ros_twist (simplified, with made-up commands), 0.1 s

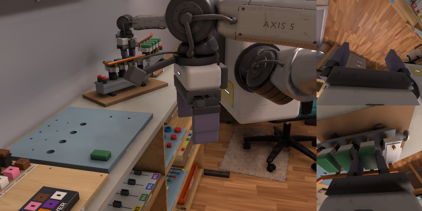R 316 -755 1070, 0 1 -100, -84 -54 0, 34. L 284 439 1238, 0 0 -100, 0 -100 0, 94. Base. Camera 417 943 1476, -13 -92 -37, -99 16 -5

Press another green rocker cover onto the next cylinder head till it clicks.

right_twist: {linear: {x: 0.000, y: 0.000, z: -0.028}, angular: {x: 0.00, y: 0.00, z: 0.00}}
right_gripper: {position: 0.000}
left_twist: {linear: {x: 0.000, y: 0.000, z: 0.000}, angular: {x: 0.00, y: 0.00, z: 0.00}}
left_gripper: {position: 0.094}
cmd_vel: {linear: {x: 0.000, y: 0.000}, angular: {z: 0.00}}
